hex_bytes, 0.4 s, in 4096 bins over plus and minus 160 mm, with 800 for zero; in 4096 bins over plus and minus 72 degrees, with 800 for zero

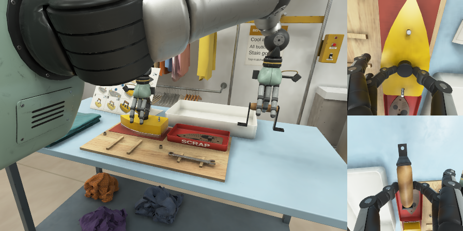R 345 227 723, 0 100 -1, -32 -1 -95, 22, tips 0 -20 144, 23 84 143, 0 20 146, -23 81 144. L -125 325 870, 2 100 0, 32 -1 95, 28, tips 0 24 145, 23 -76 146, 0 -22 146, -23 -76 146. Base. Camera 417, 1 35 94, 100 -3 0

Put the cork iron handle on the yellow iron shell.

800800800800800800F0F8008008008008008008008008008008008008017FB7EE800800800E288008428178007B87E280079D8218007B57E1800800800
